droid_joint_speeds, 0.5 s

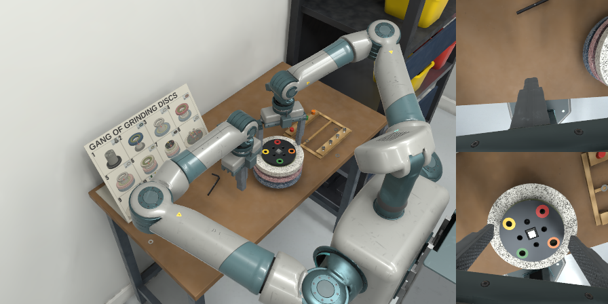R joints 118 47 -113 122 -75 78 -77, 504 -232 141, 0 0 -100, -55 -84 0, 128. L joints 99 16 -87 111 100 -92 95, 490 -11 147, 0 0 -100, 0 -100 0, 0. Torso joints 660. Base. Camera -75 694 1275, 45 -51 -73, -77 -64 -2

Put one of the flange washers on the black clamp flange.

[0.05, 0.32, -0.08, -0.03, -0.05, 0.12, -0.48, 0.64, 0.00, 0.00, 0.00, 0.00, 0.00, 0.00, 0.00, 1.00, -0.001, 0.000, 0.000, 0.000]
